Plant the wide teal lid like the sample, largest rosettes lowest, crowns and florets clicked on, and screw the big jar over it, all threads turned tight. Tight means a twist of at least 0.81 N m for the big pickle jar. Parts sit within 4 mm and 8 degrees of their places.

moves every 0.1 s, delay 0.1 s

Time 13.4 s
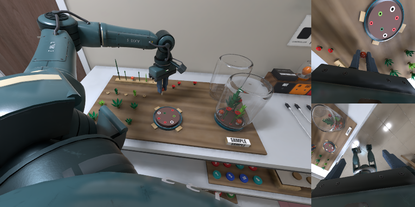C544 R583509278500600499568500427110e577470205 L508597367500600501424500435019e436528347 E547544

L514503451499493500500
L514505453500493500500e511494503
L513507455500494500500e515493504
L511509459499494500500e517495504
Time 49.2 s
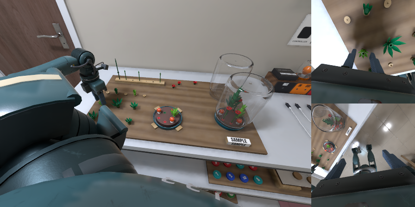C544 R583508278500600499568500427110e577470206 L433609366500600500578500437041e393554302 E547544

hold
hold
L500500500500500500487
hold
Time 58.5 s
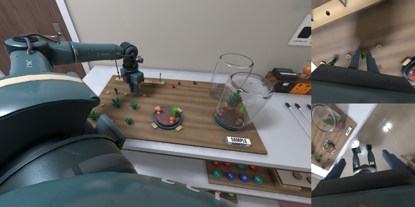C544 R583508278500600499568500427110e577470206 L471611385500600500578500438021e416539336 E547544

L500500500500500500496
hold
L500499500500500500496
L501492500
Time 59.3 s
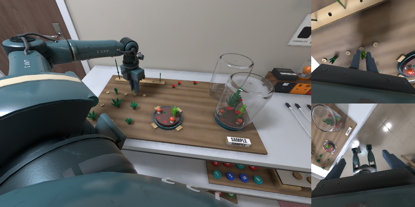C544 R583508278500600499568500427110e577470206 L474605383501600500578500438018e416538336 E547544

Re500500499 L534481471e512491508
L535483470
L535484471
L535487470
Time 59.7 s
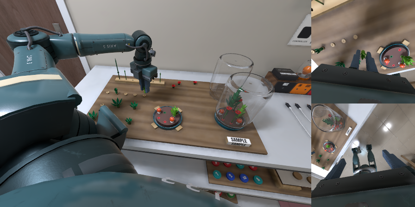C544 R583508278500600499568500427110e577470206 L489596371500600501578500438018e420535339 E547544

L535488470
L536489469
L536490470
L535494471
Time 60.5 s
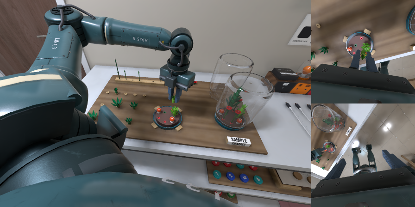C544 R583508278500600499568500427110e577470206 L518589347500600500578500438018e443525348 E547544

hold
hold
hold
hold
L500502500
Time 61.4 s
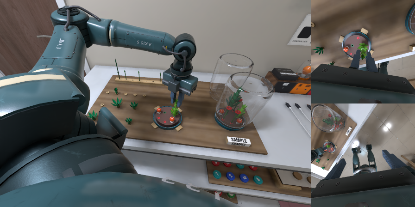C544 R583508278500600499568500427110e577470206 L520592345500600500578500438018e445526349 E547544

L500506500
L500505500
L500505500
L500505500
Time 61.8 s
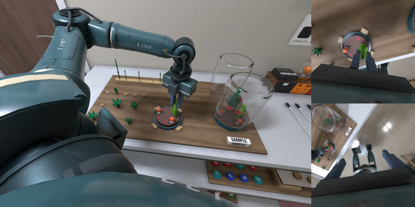C544 R583508278500600499568500427110e577470206 L519594345500600500578500438018e445527349 E547544

hold
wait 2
L500501500
L500503500
L500505500
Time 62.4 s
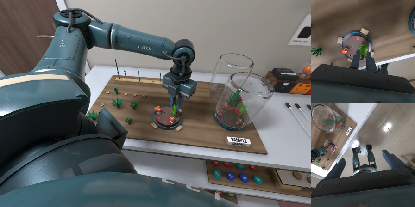C544 R583508278500600499568500427110e577470206 L520596345500600500578500438018e445527349 E547544

L500506500
L499507500
L499509500
hold
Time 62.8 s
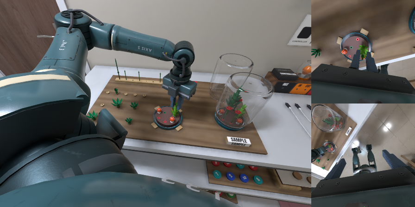C544 R583508278500600500568500427110e577470206 L520597346501600501578500438018e445528350 E547544

L498508500499500501500
hold
hold
L499503500499500501490
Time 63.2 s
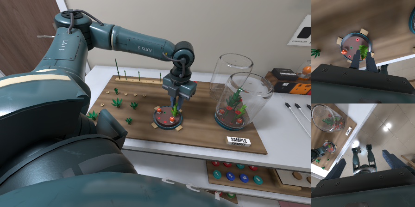C544 R583508278500600500568500427110e577470206 L520597346501600501578500438018e445528350 E547544

L500500500499500501510
L500499500
hold
hold
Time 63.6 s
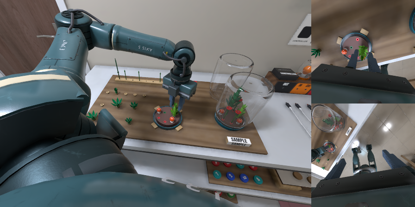C544 R583508278500600499568500427110e577470206 L520596345500600500578500438028e446528349 E547544

L500498500
L500487500
L498476503500501500494
L491476515500502500500
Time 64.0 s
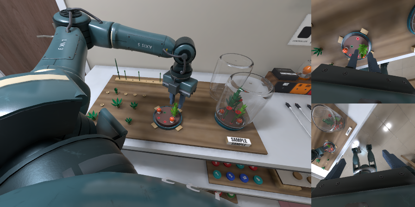C544 R583508278500600499568500427110e577470206 L520592346500600500578500437028e445527349 E547544

L483481528500504500500
L477487535500505500500
L475493538500506500500e479502493
L475497539500506500500
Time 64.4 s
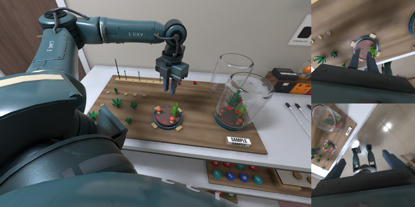C544 R583508278500600499568500427110e577470206 L512585358500600499574499433022e438527347 E547544

L475498539501506500500
L475500539501506500500
L475501539500506500500
L475502539500506500500
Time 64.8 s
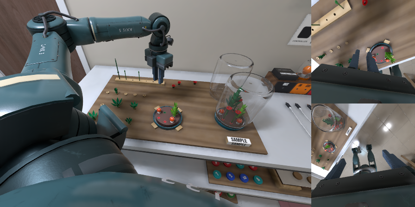C544 R583508278500600500568500427110e577470206 L500584375501600499567499426022e432529345 E547544

L475503539501506501500
L475504540501505501500
L475505540500505500500
L475506539500506500500e507498503
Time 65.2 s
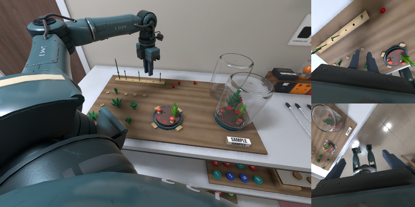C544 R583508278500600500568500427110e577470206 L488586395500600499560499420022e431531345 E547544

L476507538501506500500e510496504
L477509537501506500500
L480510533501505500500
L486510523501504500500
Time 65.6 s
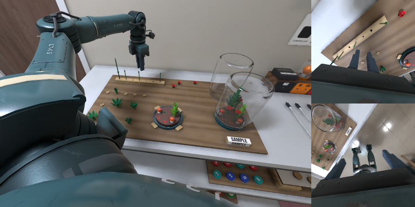C544 R583508278500600500568500427110e577470206 L478589409500600499554499416022e435530346 E547544

L492509512
L497505505501501500500
L500502502
hold
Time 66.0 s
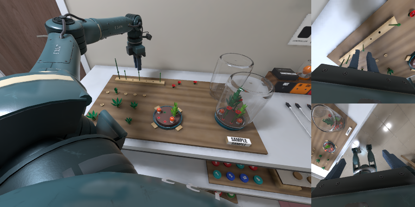C544 R583508278500600500568500427110e577470206 L475592414500600500551500414022e439531348 E547544

hold
hold
hold
L500505500
L500510500
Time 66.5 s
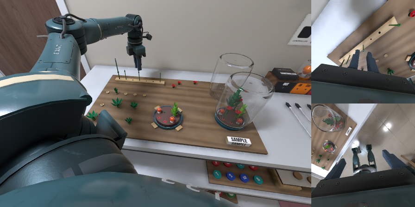C544 R583508278500600499568500427110e577470206 L475592414500600500551500414022e439531348 E547544

L501514500
L501514500
L500510500
L500505500
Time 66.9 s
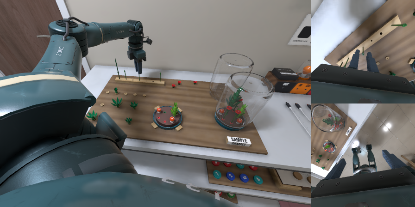C544 R583508278500600499568500427110e577470206 L475598414500600500551500414022e439533348 E547544

hold
L500501500
L500500500499500500497
L500500500
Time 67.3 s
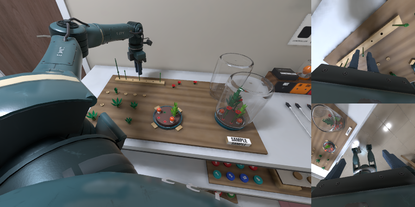C544 R583508278500600499568500427110e577470206 L475599414500600500551500414022e439533348 E547544

hold
L499500500500500500497
hold
L500500500500500500497
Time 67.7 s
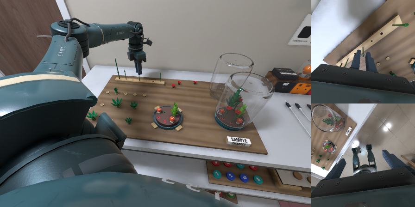C544 R583508278500600499568500427110e577470206 L475599414500600499551499414016e440533348 E547544

hold
L500500500500500500497
hold
L500500500500500500497
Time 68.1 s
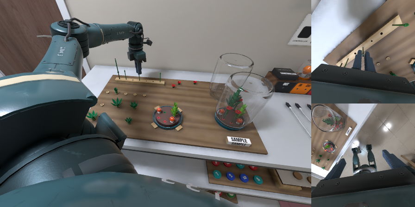C544 R583508278500600499568500427110e577470206 L475599414500600499551499414010e440533348 E547544

hold
hold
L500498500
L500488499
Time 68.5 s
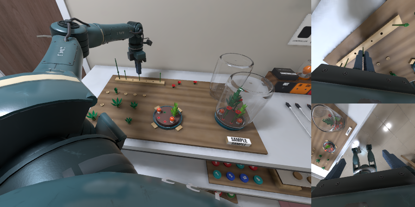C544 R583508278500600499568500427110e577470206 L475599414500600499551499414006e440533348 E547544

L501477497
L507474484501502500500
L514476469501504500500
L517481460500505500500
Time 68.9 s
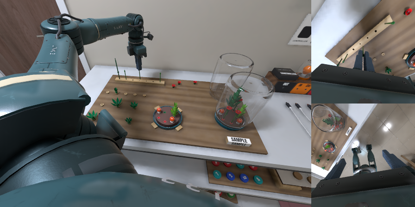C544 R583508278500600499568500427110e577470206 L478590409500600500549500413006e436531347 E547544

L518486457499505500500
L519491455499505501500
L520493454499505500500
L520494454499505500500
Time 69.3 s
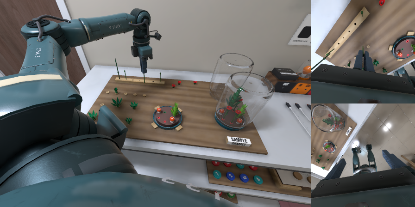C544 R583508278500600499568500427110e577470206 L486584390500600500542500409006e428531343 E547544

L520496454499505500500e495498497
L520498454500505500500e497496498
L520499454500505500500
L520501454499505500500
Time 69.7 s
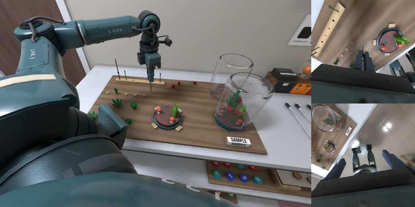C544 R583508278500600499568500427110e577470206 L495583370500600501536501407006e425531342 E547544

L520502454499505500500
L519504454499505500500
L518508455499505500500
L517513460499505500500
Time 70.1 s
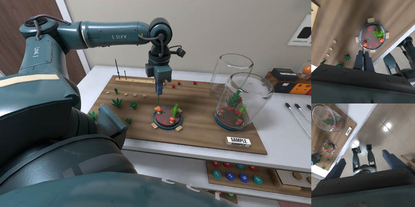C544 R583508278500600499568500427110e577470206 L504585348500600500527501404006e429530344 E547544

L515517465499505500500e517494507
L510517478
L505514490500502499500
L501508497
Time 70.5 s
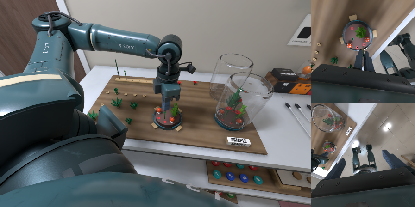C544 R583508278500600499568500427110e577470206 L509591337500600500523500403006e434528346 E547544

L500502499
hold
hold
hold
L500501500
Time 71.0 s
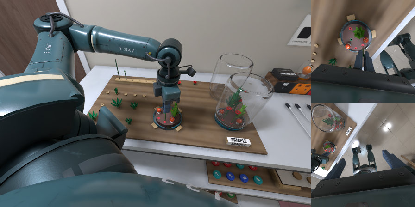C544 R583508278500600499568500427110e577470206 L509592337500600500522500402006e434529346 E547544

L500503500
L500504500
L500505500
L500506500
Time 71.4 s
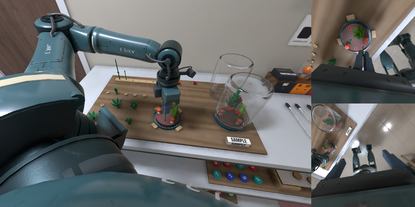C544 R583508278500600499568500427110e577470206 L509593337500600500522500402006e435529346 E547544

L500506500
L500500500
hold
hold
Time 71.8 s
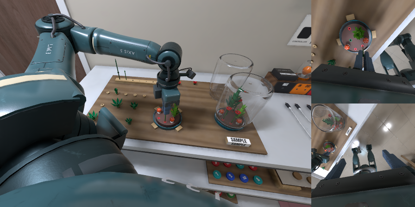C544 R583508278500600499568500427110e577470206 L509594337500600500522500402006e435530346 E547544

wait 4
L500499500
L500498501
hold
hold
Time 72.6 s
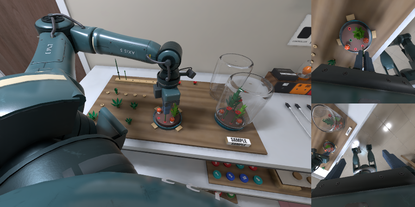C544 R583508278500600499568500427110e577470206 L509594337500600500522500402006e435530346 E547544

L500503500
L500505500
L500506500
L500506500
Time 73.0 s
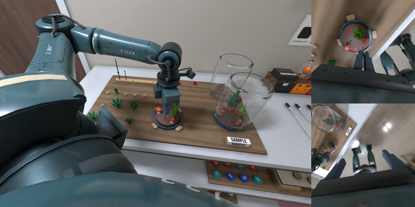C544 R583508278500600499568500427110e577470206 L509595337500600500522500402006e435530346 E547544

L500506500
L500505500
L500505500
L500506500
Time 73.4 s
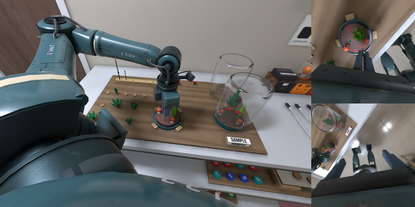C544 R583508278500600499568500427110e577470206 L509597337500600500522500402006e435531346 E547544

L500506500
L500504500
L500500500
hold
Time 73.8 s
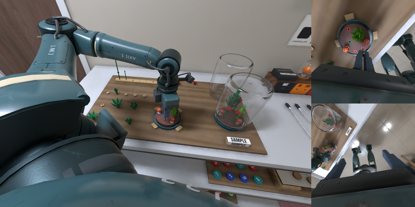C544 R583508278500600500568500427110e577470206 L509599337500600500522500402006e435531347 E547544

hold
hold
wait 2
L500500500500500500511
hold
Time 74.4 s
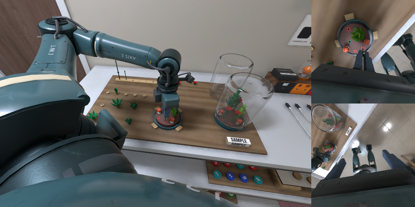C544 R583508278500600499568500427110e577470206 L509599337500600500522500402006e435531347 E547544

hold
hold
L500497500
L499488500
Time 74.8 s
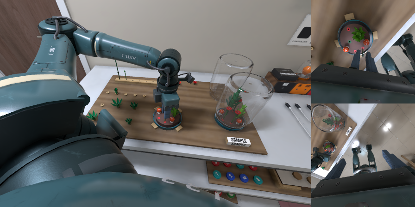C544 R583508278500600499568500427110e577470206 L509598337500600500522500402017e435531347 E547544

L497480504500500500505
L489479517500502500500
L481481530500504500500
L475487537500505500500
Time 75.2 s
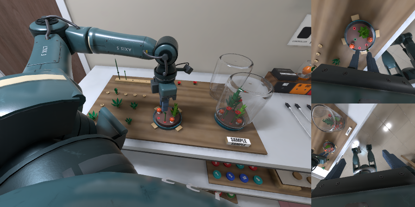C544 R583508278500600499568500427110e577470206 L506591342500600500520500402022e432531345 E547544

L473492539500505501500
L474495539500505501500
L474496540500505500500
L473498540500506500500
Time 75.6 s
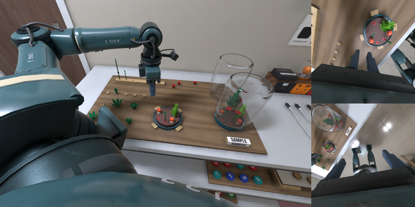C544 R583508278500600499568500427110e577470206 L494587359500600500512500401022e422534340 E547544

L473499540500506500500
L474499540501505500500
L474500541501505500500
L473501541501505501500
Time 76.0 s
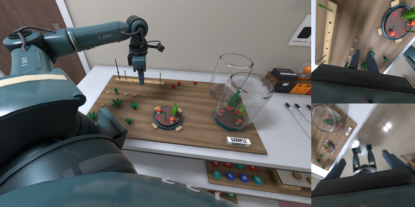C544 R583508278500600500568500427110e577470206 L482586377501600499504499400022e418536337 E547544

L473502540500505501500
L474502540500505500500
L474503540501506500500
L474504540501506500500e512493507
